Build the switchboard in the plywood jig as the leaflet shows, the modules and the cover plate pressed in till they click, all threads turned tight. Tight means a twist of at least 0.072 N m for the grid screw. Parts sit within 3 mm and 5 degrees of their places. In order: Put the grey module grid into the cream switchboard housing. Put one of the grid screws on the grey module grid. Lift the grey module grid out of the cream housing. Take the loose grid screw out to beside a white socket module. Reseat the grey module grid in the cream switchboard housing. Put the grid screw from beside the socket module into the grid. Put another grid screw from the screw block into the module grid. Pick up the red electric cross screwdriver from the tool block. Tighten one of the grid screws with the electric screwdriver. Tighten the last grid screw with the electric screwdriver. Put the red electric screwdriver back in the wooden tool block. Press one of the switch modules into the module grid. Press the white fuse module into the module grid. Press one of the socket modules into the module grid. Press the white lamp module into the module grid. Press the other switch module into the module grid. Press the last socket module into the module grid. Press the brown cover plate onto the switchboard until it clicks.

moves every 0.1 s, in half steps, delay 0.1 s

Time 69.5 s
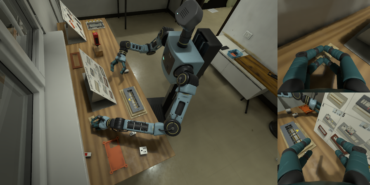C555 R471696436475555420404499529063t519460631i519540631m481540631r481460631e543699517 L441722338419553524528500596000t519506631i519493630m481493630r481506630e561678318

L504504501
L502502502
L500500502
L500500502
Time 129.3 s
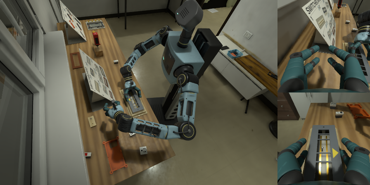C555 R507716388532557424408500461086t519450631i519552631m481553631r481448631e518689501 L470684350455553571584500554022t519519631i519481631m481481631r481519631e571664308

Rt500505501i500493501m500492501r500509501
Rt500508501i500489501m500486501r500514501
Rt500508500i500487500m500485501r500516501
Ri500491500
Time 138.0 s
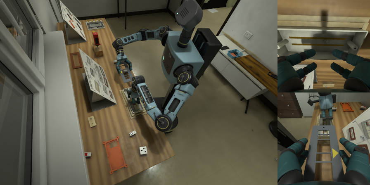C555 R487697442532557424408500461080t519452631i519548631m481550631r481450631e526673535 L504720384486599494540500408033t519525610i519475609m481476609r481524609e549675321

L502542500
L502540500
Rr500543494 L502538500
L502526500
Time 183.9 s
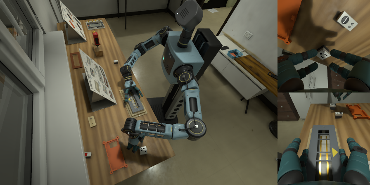C555 R506716388532556423408499462112t519434631i519566631m481552637r481448637e518689501 L516716302525596485551500586026t519521609i519479609m481479609r481521609e576647304

Rm500502498r500498498
Rm500505498r500495498
Rm500507497r500493498
Rm500509497r500490497
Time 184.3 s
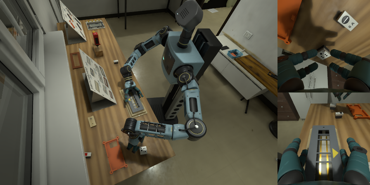C555 R507716388532556423408500461112t519434631i519566631m481555635r481445635e518689501 L516716302525596485551500586026t519521609i519479609m481479609r481521609e577647303

Rm500509497r500491497
Rr500493497
Rm500504498
hold
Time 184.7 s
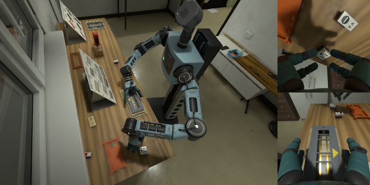C555 R507716388532556423408500461112t519434631i519566631m481564632r481435632e519689501 L516716302525596485551500586026t519521609i519479609m481479609r481521609e577647303

hold
Rm500501500 Lt500502502i500498502m500498502r500502502
Lt500511513i500489513m500489513r500511513
Lt500526520i500472521m500472521r500527521
Lt500539519i500462520m500462520r500538520
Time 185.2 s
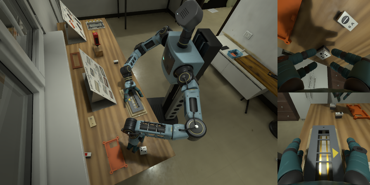C555 R507716388532556423408500462112t519434631i519566631m481566631r481434631e519689501 L515716302525596485551500586037t519527617i519474616m481474616r481526616e576647303

Lt500534510i500466511m500466511r500534511
Lt500520502
Lt500508499i500489499m500489499r500511499
hold
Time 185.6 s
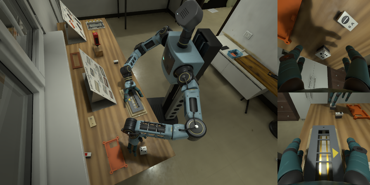C555 R507716388532556423408500462112t519434631i519566631m481566631r481434631e519689501 L515716302525596485551500586111t519565631i519437631m481437631r481563631e576647304

Lt500501500
R502484502 Lt500488500i500512500m500512500r500488500
R501456504
R487438520500508500500 Lt500489500i500512500m500512500r500488500
R465434550498522500500 Lt500489500i500511500m500511500r500489500
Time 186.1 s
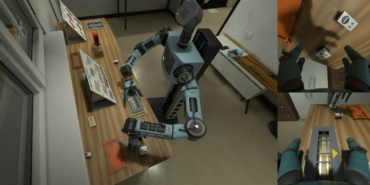C555 R507714388532556423408500462112t519434631i519566631m481566631r481434631e518689501 L515716302525596485551500586098t519557632i519443632m481442631r481558631e576647304

R443440577498536500500 Lt500489500i500511500m500511500r500489500
R430448595498544500500 Lt500489500i500511500m500511500r500488500
R425456603498546500500 Lt500489500i500511500m500511500r500489500
R423458603498548500500 Lt500489500i500511500m500511500r500489500
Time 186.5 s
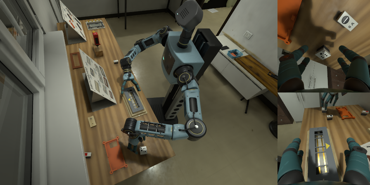C555 R498704398518556419403499477112t519434631i519566631m481566631r481434631e519685512 L515716302525596485551500586074t519544631i519455631m481455631r481545631e576647304

R423460603498550500500 Lt500489500i500511500m500511500r500488500
R421460604498550500500e533458583 Lt500488500i500512500m500511500r500488500
R421462604498550500500 Lt500488500i500512500m500512500r500488500
R421460604498550500500 Lt500487500i500512500m500512500r500488500
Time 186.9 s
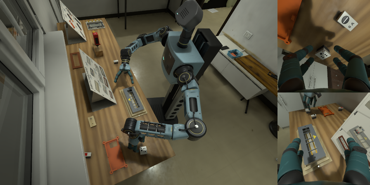C555 R485697415495555417400500505112t519434631i519566631m481566631r481434631e524680527 L516716302525596485551500586048t519531632i519467631m481466631r481533631e577647303

R421460602498550500500 Lt500488500i500513500m500513500r500487500
R421460602498550502500 Lt500494500i500508500m500511500r500494500
R424462601498548502500 Lt500496500i500506500m500506500r500494500
R426462599498548502500 Lt500497499i500504499m500503499r500496499
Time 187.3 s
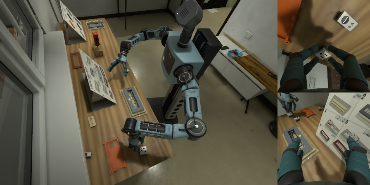C555 R471691432472554421406500533112t519434631i519566631m481566631r481434631e530673538 L516716302525596485551500586021t519517632i519480632m481480632r481520631e576647304

R433466588500544500500 Lt500493498i500508497m500507497r500491497
R446472571500536500500 Lt500499500i500502500m500502500r500498500
R463480547500524500500
R480490528500514502500
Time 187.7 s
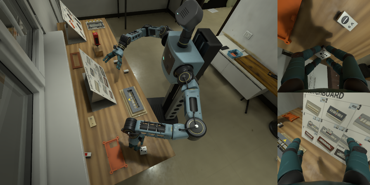C555 R460685447454554429417501555112t519434631i519566631m481566631r481434631e534667544 L516716302525596485551500586010t519513630i519486630m481486630r481514630e576647304

hold
Lt500501500
R500498502
hold
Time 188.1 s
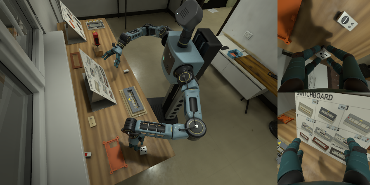C555 R457684450449553432420500560112t519434631i519566631m481566631r481434631e534666545 L515716302525596485551500586015t519515631i519484631m481485631r481516631e576647304

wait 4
L502502500
L502510500
L500516502
L500520502502500500500
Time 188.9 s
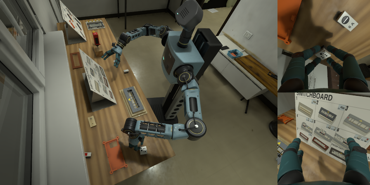C555 R457684450449553432420500560112t519434631i519566631m481566631r481434631e534666544 L516717302525596485551500586015t519516631i519484631m481485631r481516631e576647304

L500522502
L502522502
L502518502
hold
